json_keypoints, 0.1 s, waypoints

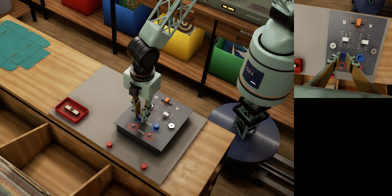R 828 39 100, 0 0 -100, -43 90 0, 22. Base. Camera 1253 761 1154, -35 -56 -75, -87 49 4
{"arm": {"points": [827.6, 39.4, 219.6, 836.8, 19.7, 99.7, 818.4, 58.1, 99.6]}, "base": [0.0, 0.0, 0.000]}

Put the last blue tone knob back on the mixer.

{"arm": {"points": [827.3, 39.0, 219.6, 839.6, 13.7, 99.7, 815.6, 64.1, 99.5]}, "base": [-0.3, 0.1, 0.000]}
